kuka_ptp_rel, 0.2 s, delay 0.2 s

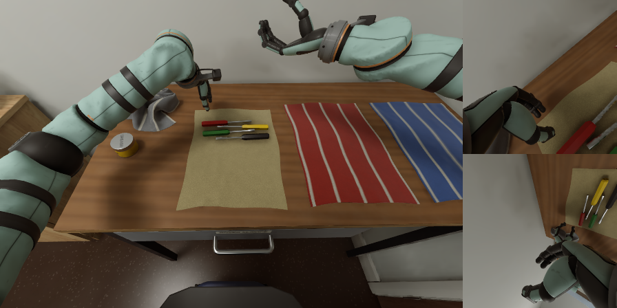R joints 96 73 -72 103 -20 5 -52, 650 -90 400, 57 61 55, 19 55 -81, 43, tips 13 11 104, 18 67 105, 3 68 105. L joints 82 36 -43 82 80 -100 86, 661 70 172, -8 -17 -98, -100 0 9, 27, tips 13 -19 105, 18 -60 105, 4 -59 105. Torso joints 148. Base. Head 0 39. Camera 212 -1 526, 59 0 -81, 0 -100 0

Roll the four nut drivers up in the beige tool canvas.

R: PTP_REL {A1 -2.18, A2 -1.38, A3 4.86, A4 0.28, A5 19.50, A6 -13.98, A7 22.56}
R: GRIP(43.7)
L: PTP_REL {A1 0.15, A2 0.06, A3 0.05, A4 0.08, A5 0.15, A6 -0.17, A7 0.10}
L: GRIP(27.6)
SET_torso({t1 -0.9})
